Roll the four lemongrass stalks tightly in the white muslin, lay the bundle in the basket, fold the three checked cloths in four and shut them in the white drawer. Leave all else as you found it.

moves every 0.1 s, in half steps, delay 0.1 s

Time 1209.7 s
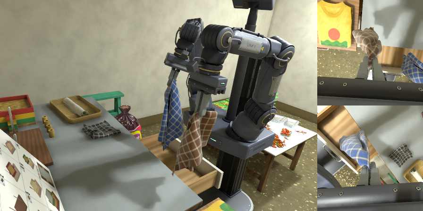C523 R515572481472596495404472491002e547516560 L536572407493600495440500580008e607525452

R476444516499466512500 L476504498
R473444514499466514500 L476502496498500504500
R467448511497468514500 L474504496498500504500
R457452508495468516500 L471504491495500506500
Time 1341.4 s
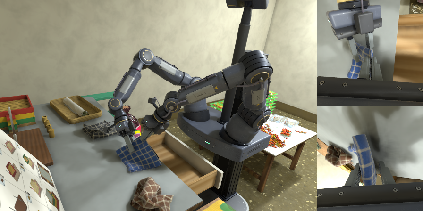C523 R482644453546563438525558577038e483559545 L490630457452586517576531558003e584537434

R502498500500500500492
hold
R502498500500500500492
hold
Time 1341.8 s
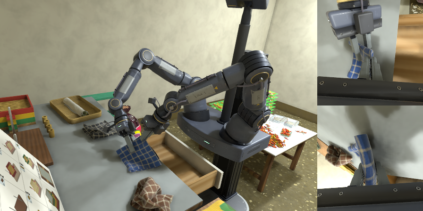C523 R482643453546563438525558577024e483559545 L490630457452586517576531558003e584537434

R502498502500500500493
hold
R502500500500500502497
hold
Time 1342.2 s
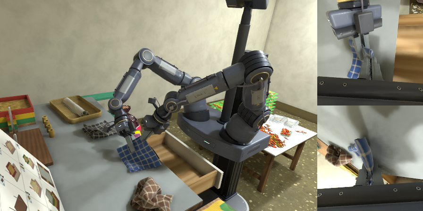C523 R482643453546563438525558577009e483559546 L490630457452586517576531558003e584537434

R502498500500500500497
hold
hold
hold
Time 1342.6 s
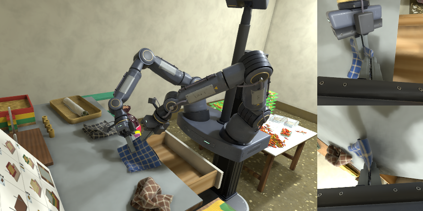C523 R482644453546563438525558577003e483559545 L490630457452586517576531558003e584537434

R500500502500500500497
hold
hold
R502498500
L502498500500500500526
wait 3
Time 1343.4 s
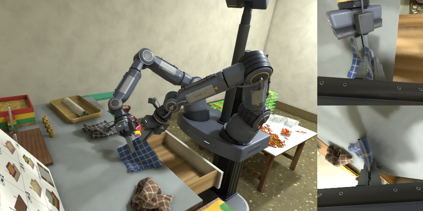C523 R482644453546563438525558577003e483559545 L490630457452586517576531558018e583537434

hold
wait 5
L502500504
hold
hold
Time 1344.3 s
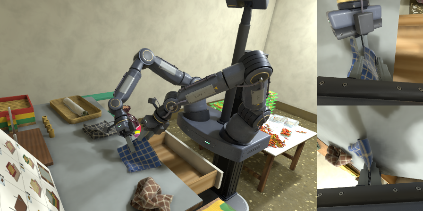C523 R482644453546563438525558577003e483559545 L490630458452586517576531558029e583537434

hold
L512480497
L523462492
L536450479502494496500
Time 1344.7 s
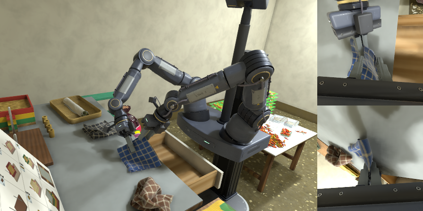C523 R482644453546563438525558577003e483559545 L492627457452586517576531558029e584536435

L541454468503486492500
L544462458505478488500
L545470452507474485500
L543476448508470481500
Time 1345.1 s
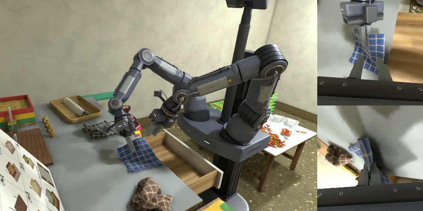C523 R482643453546563438525558577003e483559545 L500619450456589514570524567029e595531435

L543476448508470481500
L543478450508470481500
L545478448508470481500
L543482446508470483500
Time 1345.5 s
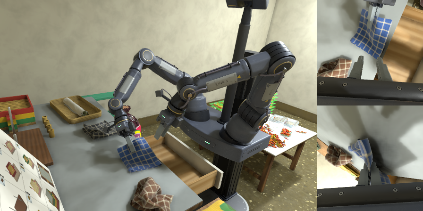C523 R482644453546563438525558577003e483559545 L509614439466593511557511582029e601529437

L543486444508470483500
L541492444507470485500
L537494443507468487500
L538498441507468487500
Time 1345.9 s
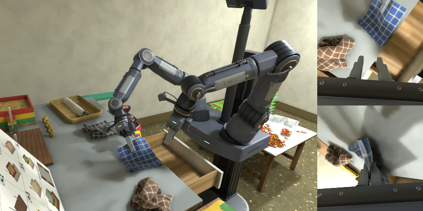C523 R482644453546563438525558577003e483559545 L517612427475596510538501593029e604528437

L538500441507468485500
L537500443507470485500
L535498447505472486500
L528498460505478490500
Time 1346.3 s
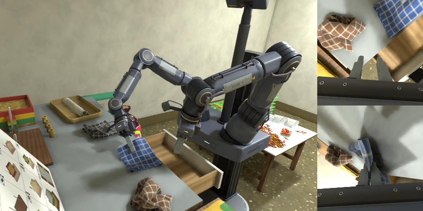C523 R482644453546563438525558577003e483559545 L525612415483598511515492598029e605528436

L518498478503486494500
L509498489
hold
hold
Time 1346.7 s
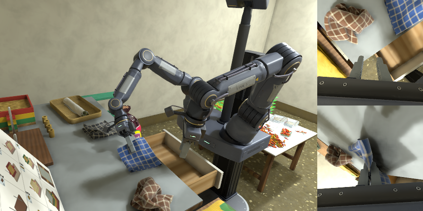C523 R482644453546563438525558577003e483559545 L528612410485598511507490599029e605529435

hold
R502494500495494506500 L502500502500498500500
R504488500491490509500
R506482499487484515500 L502498502500500500500
R506478499482482518500
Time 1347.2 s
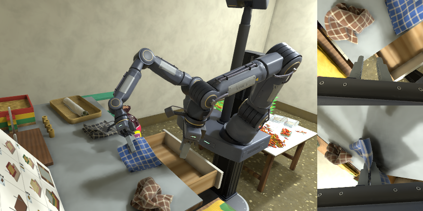C523 R483643453546563438520561577003e483559546 L528612410485598511506490599029e605529435

R506476499480480520500
R506476499480478518500
R508476497480478520500
R508476497480478520500
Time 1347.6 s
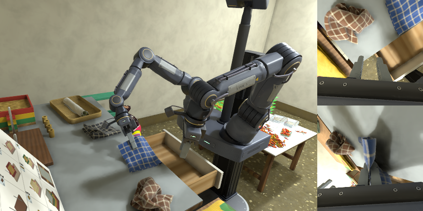C523 R484638452547561436501572569003e483558549 L528612410485598511506490599029e605529435

R508476497480478520500
R506476499482478518500
R506478499482480518500
R506480499482482518500
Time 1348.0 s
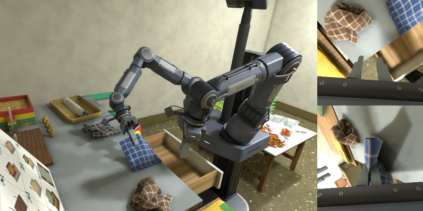C523 R485633451549559435480580557003e483558551 L528612410485598511506490599029e605529435

R506484499487486513500
R504488500491490509500
hold
hold
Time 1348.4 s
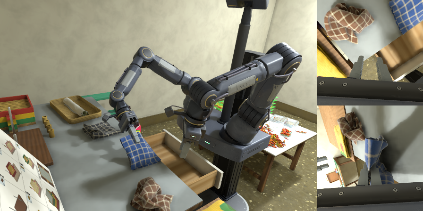C523 R486630451550557435466582546003e482558553 L528612410485598511506490599029e605529435

hold
R502498500
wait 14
R504498502
R514494501
R524488500500500498500
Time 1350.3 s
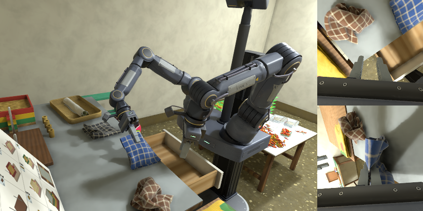C523 R486630451550557435465582546003e482558553 L528612410485598511506490599029e605529435

R538480498502500498500
R549478496504500496500
R555478497
R554480499502500496500
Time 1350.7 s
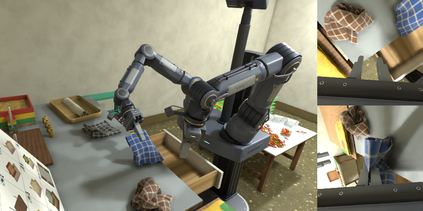C523 R493627450551558436467582547003e485554553 L528612410485598511506490599029e605529435

R554484501502500496500
R556490501502498496500
R558494503502498496500
R558498505502500496500
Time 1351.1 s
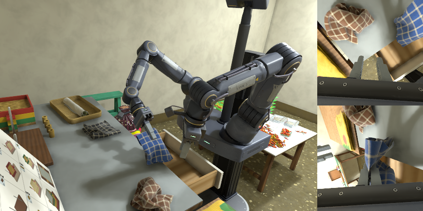C523 R504624450552558437469582549003e487550553 L528612410485598511506490599029e605529435

R558500505502500496500
R558502505504500498500
R556502503504500498500
R556500505502500498500
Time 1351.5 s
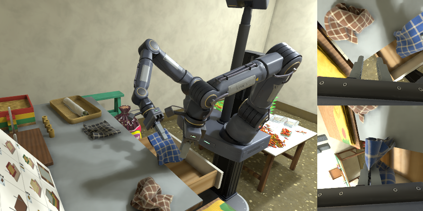C523 R516624451554558438471581551003e489547552 L528612410485598511506490599029e605529435

R558500505502500496500
R558502505
R558506503502498498500
R556508503502498498500
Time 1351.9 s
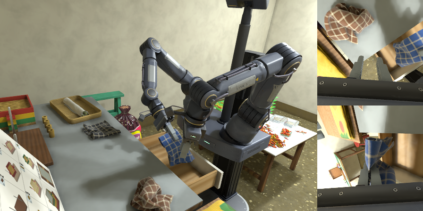C523 R528625451554558439472581552003e491546551 L528612410485598511506490599029e605529435

R550514503504500498500
R546522500504500498500
R542532498504500498500
R539536496504500498500
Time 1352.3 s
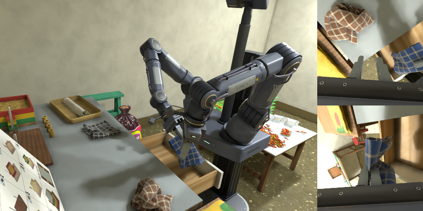C523 R539628451555559441473580554003e491546547 L528612410485598511506490599029e605529435

R537540495504500500500
R532542497504500500500
R528546497
R522548496502500500500
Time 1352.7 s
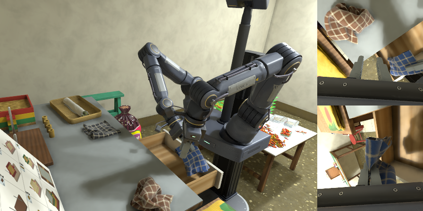C523 R546637450556560443474578557003e490552539 L528612410485598511506490599029e605529435

R514548497
R510546499
R506536501
R504524500
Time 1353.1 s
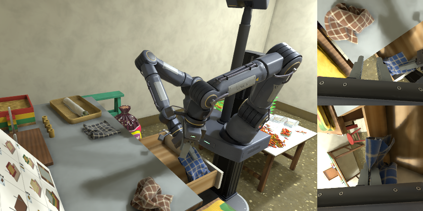C523 R550647449556561444474577557003e486561534 L528612410485598511506490599029e605529435

R502510502
hold
hold
hold
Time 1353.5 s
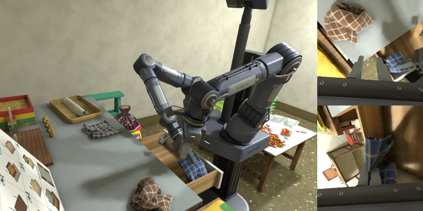C523 R550650449556561444474577557003e485564533 L528612410485598511506490599029e605529435

hold
hold
hold
hold
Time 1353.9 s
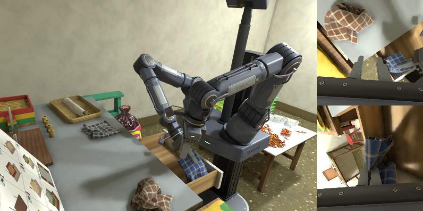C523 R550650449556561444474577557003e485564533 L528612410485598511506490599029e605529435

hold
hold
hold
hold
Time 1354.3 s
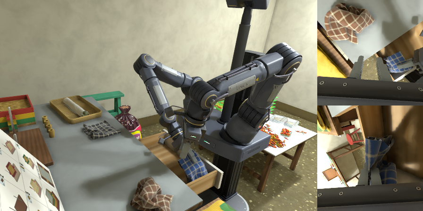C523 R550650449556561444474577557003e485564533 L528612410485598511506490599029e605529435

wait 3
R491498511504498504500
R482496522507498509500
R471492533513498515500
R464490539516496520500
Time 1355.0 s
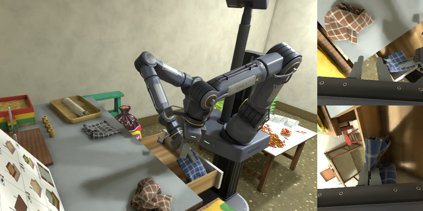C523 R548650451555564446471575559003e487560533 L528612410485598511506490599029e605529435

R458488542518496522500
R458490544516496522500
R458490546518496522500
R458490546518496522500
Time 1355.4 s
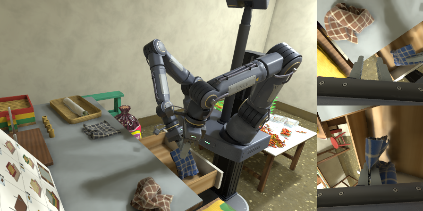C523 R540648459546577455460563566003e498543535 L528612410485598511506490599029e605529435

R458490544518498522500
R460492544518498522500
R460496546518498522500
R462498545518498520500
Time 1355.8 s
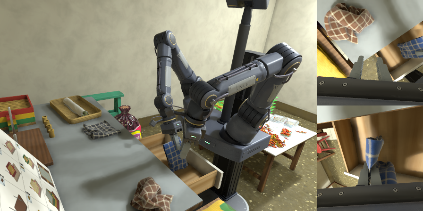C523 R531646468534588466450547572003e510532536 L528612410485598511506490599029e605529435

R462498545520498520500
R460498544520498520500
R460500546520498520500
R462500545518500520500
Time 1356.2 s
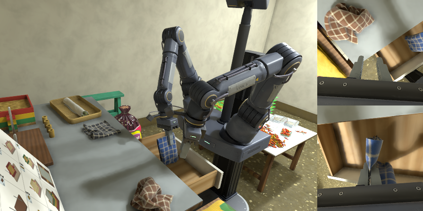C523 R522646477521595479443530577003e520527536 L528612410485598511506490599029e604529435

R464500545518500522500
R464500543520500522500
R464506543520498520500
R464510545520498518500
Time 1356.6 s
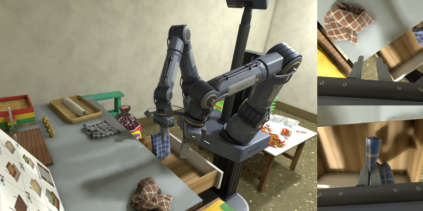C523 R514646487507599492440511579003e527524534 L528612410485598511506490599029e605529435

R466514545521500516500
R472516540521500516500
R479514528515500511500
R488510521509500507500
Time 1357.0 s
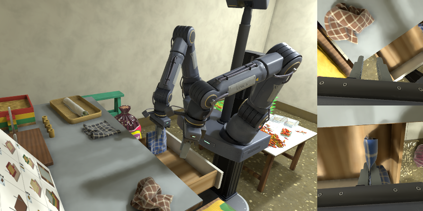C523 R507649495495600506440492579003e532525529 L528612410485598511506490599029e604529435

R493504511504500504500
R499500506502500502500
hold
hold
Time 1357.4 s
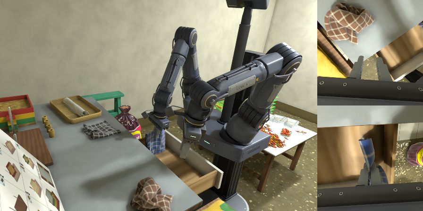C523 R505650498491599511440486579003e533525526 L528612410485598511506490599029e605529435

hold
hold
hold
hold
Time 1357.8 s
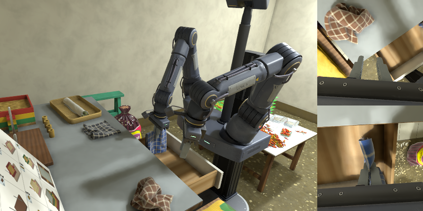C523 R506650497492599511440486579003e533525526 L528612410485598511506490599029e605529435

hold
hold
hold
hold
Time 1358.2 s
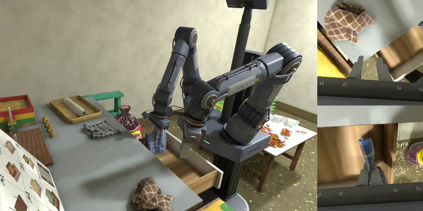C523 R506650497492599511440486579003e533525526 L528612410485598511506490599029e605529435

hold
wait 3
R502510502
R504522502498500498500
R511526495502500500500
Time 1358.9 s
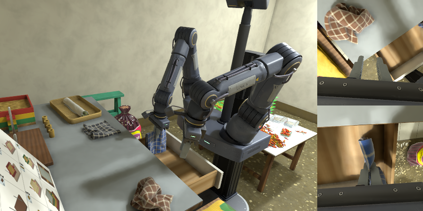C523 R506651498492599511440486579003e533526526 L528612410485598511506490599029e605529435

R517526486506500505500
R524524474507500509500
R525526472509500509500
R522528476513500511500
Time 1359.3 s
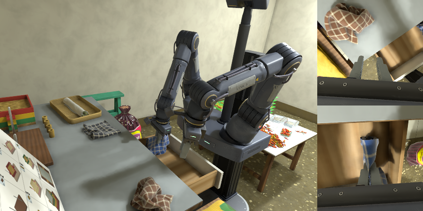C523 R509656495489598514441482578003e536530518 L528612410485598511506490599029e605529435

R520532478517500512500
R520534480519500514500
R518534482521500516500
R516534483522500518500
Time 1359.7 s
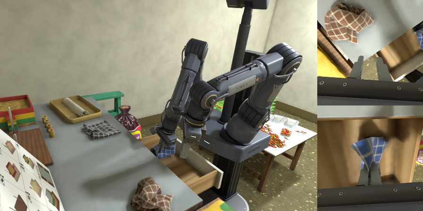C523 R513663489481595525443469576003e546538505 L528612410485598511506490599029e605529435

R513534485524500518500
R513532487524500518500
R511528487522500518500
R509522491517500514500
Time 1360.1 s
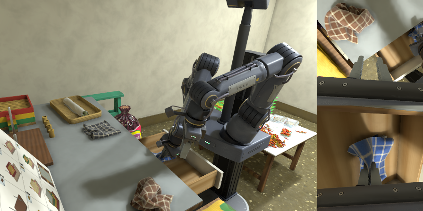C523 R516670486469586541448449568003e558552492 L528612410485598511506490599029e605529435

R507516495513500509500
hold
hold
hold
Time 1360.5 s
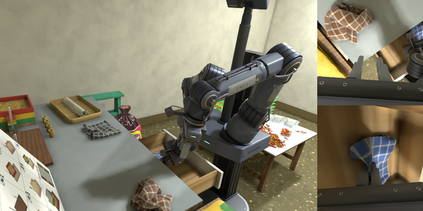C523 R517674484463579549453438563003e563561488 L528612410485598511506490599029e604529435

hold
hold
R498500502
hold
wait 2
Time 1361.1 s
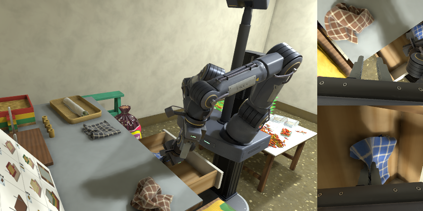C523 R517674484463579549452439563003e563560488 L528612410485598511506490599029e604529435

hold
R502498502500500500517
hold
hold
R500500502
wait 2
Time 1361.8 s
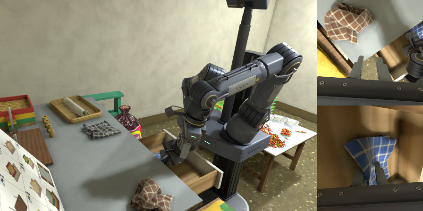C523 R517674484463579549452439563020e563560488 L528612410485598511506490599029e604529435

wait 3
R509498493
R516496481
R525494468
R532492461498500500500
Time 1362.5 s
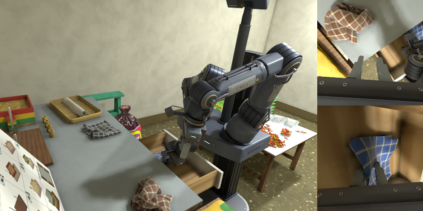C523 R519674481463579549452439563020e563561488 L528612410485598511506490599029e604529435

R534486457494500497500
R530480463491500493500
R519468474485500489500
R507460485481500486500
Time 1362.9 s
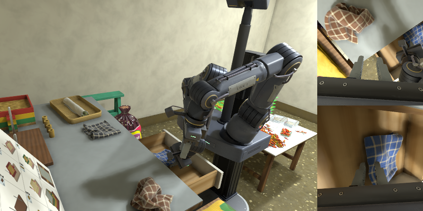C523 R525671473465581546451442565020e565560488 L528612410485598511506490599029e604529435

R498452496477500484500
R494448501478500482500
R490446503477500484500
R490446503477500484500
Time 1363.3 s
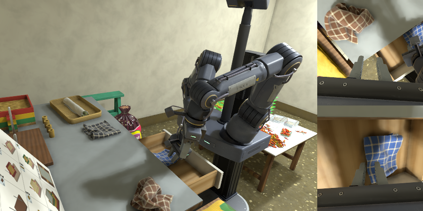C523 R525661471476592532445460573020e559547496 L528612410485598511506490599029e604529435

R489448507479500484500
R485450511481500484500
R480454516485500489500
R476456520487500491500
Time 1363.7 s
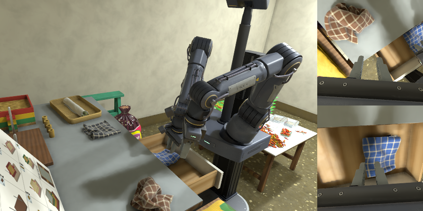C523 R522650472487597518441478578020e550534508 L528612410485598511506490599029e604529435

R474458524489500491500
R472456525489500491500
R474458526489500491500
R474458524489500491500
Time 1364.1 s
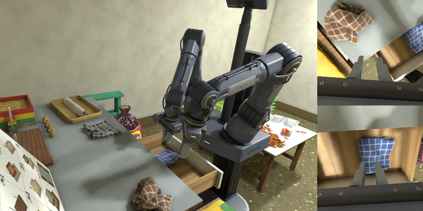C523 R518642476492599511440487579020e542527520 L528612410485598511506490599029e605529435

R476460522489500493500
R478462522489500493500
R482470518492500495500
R489480511496500496500
